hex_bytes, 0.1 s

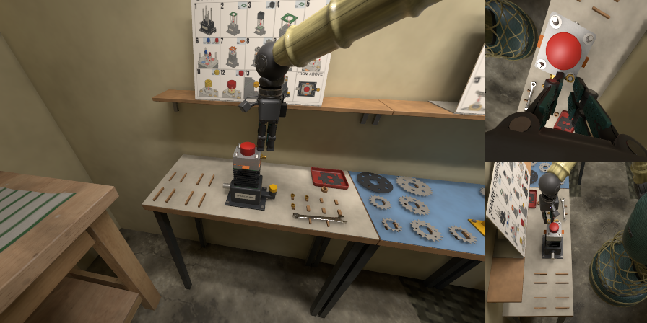R 73 288 516, -1 100 1, 4 -1 100, 19. Camera 509, 0 57 82, 100 0 0

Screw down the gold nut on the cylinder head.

80583080280180259AC1E
